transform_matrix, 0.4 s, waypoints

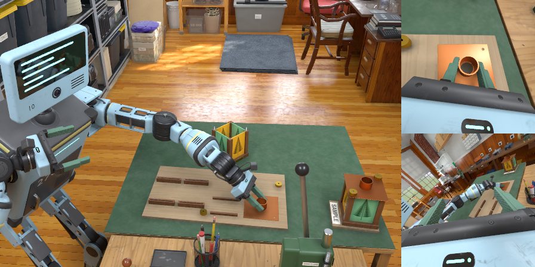R 406 -139 415, 48 87 -7, 81 -47 -35, 110. L 841 254 31, 75 4 -67, 5 -100 0, 39. Base. Camera 1130 -783 1028, -39 75 -54, 89 45 -2
right matrix: 0.342 0.807 0.482 0.406 -0.116 -0.473 0.874 -0.139 0.933 -0.355 -0.068 0.415; gripper: 0.110
left matrix: 0.665 0.046 0.745 0.841 0.028 -0.999 0.037 0.254 0.746 -0.004 -0.666 0.031; gripper: 0.039
base: 0.000 0.000 0.000

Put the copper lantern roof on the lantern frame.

right matrix: 0.342 0.807 0.482 0.405 -0.116 -0.473 0.874 -0.139 0.933 -0.354 -0.068 0.415
left matrix: 0.665 0.046 0.745 0.841 0.028 -0.999 0.037 0.254 0.746 -0.004 -0.666 0.044; gripper: 0.029
